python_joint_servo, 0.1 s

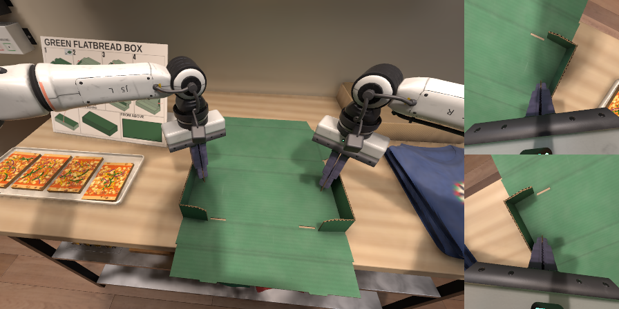R joints 90 41 -94 93 -90 87 -94, 496 -205 35, 0 1 -100, 55 83 0, 2. L joints 94 28 -99 88 -86 83 -90, 499 119 34, 0 -1 -100, -51 86 -1, 2. Torso joints 337. Base. Head 5 45. Camera 151 7 458, 70 6 -71, 9 -100 0
right.servo_j([1.576, 0.716, -1.633, 1.622, -1.563, 1.510, -1.649])
right.gripper.move(0.002)
left.servo_j([1.642, 0.487, -1.728, 1.539, -1.497, 1.444, -1.566])
left.gripper.move(0.002)
torso.move(0.337)
base.move(0.000, 0.000, 0.000)
head.move(0.088, 0.786)

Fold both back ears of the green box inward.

right.servo_j([1.575, 0.760, -1.637, 1.662, -1.574, 1.503, -1.946])
right.gripper.move(0.000)
left.servo_j([1.640, 0.520, -1.729, 1.578, -1.516, 1.447, -1.825])
left.gripper.move(0.000)
